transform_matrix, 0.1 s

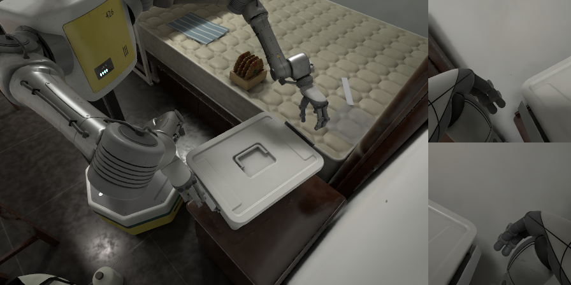R 494 -187 254, 33 -5 -94, 79 -53 31, 53, tips 13 17 134, 25 86 136, 7 86 136, -11 44 71. L 773 277 255, 19 -27 -94, -84 46 -31, 53, tips 13 -16 134, 26 -86 135, 7 -85 135, -11 -43 71. Base. Camera 689 -494 993, -24 56 -79, 91 41 1
right matrix: 0.512 0.791 0.334 0.494 0.847 -0.529 -0.045 -0.187 0.141 0.306 -0.941 0.254; gripper: 0.053; thumb: 0.013 0.017 0.134; index: 0.025 0.086 0.136; middle: 0.007 0.086 0.136; ring: -0.011 0.044 0.071
left matrix: -0.513 -0.836 0.194 0.773 -0.847 0.455 -0.275 0.277 0.142 -0.305 -0.942 0.255; gripper: 0.053; thumb: 0.013 -0.016 0.134; index: 0.026 -0.086 0.135; middle: 0.007 -0.085 0.135; ring: -0.011 -0.043 0.071
base: 0.000 0.000 0.000

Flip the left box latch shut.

right matrix: 0.518 0.788 0.333 0.494 0.844 -0.534 -0.049 -0.180 0.139 0.306 -0.942 0.211; thumb: 0.013 0.017 0.135; index: 0.025 0.085 0.136
left matrix: -0.521 -0.831 0.193 0.771 -0.841 0.462 -0.280 0.271 0.144 -0.308 -0.940 0.211; index: 0.026 -0.085 0.135; ring: -0.011 -0.044 0.071
base: 0.000 0.000 0.001
